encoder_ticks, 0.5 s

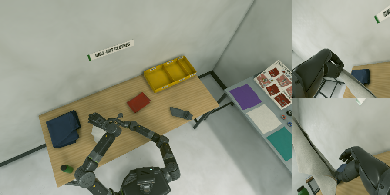R joints 52 17 -52 68 -17 26 133, 601 70 192, -7 100 -3, 89 8 45, 42, tips 15 18 124, 21 75 125, 4 76 125, -13 76 122, -27 78 109. L joints 148 16 -107 80 71 -95 81, 554 129 551, 45 27 -85, -73 -44 -53, 0, tips 13 -52 119, 17 -57 125, 4 -60 125, -12 -53 122, -27 -56 109. Torso joints 260. Base. Camera 9 60 1736, 40 -24 -88, -44 -90 4
2645,2238,1455,2826,1851,2345,3561,42,15,18,124,21,75,125,4,76,125,-13,76,122,-27,78,109,3732,2227,828,2954,2856,969,2972,0,13,-52,119,17,-57,125,4,-60,125,-12,-53,122,-27,-56,109,260,0,0,2048

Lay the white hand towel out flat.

2646,2216,1451,2820,1849,2330,3551,42,15,18,124,21,75,125,4,76,125,-13,77,122,-27,78,109,3732,2228,828,2954,2856,969,2971,0,20,-75,105,20,-37,116,5,-49,120,-12,-54,122,-27,-56,109,260,0,0,2048
